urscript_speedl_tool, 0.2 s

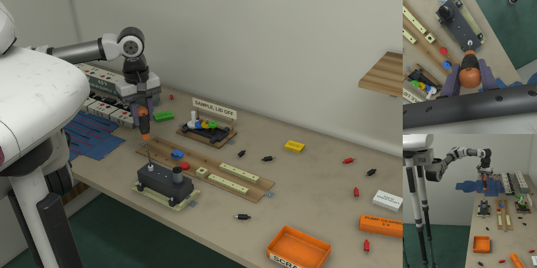R -202 651 1094, 1 100 -1, -87 0 -49, 31. Camera 892, -3 55 84, 100 6 0

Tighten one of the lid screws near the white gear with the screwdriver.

speedl(in_tool([0.001, 0.000, 0.022, 0.00, 0.00, 0.00]), a=5)
rq_move(203)
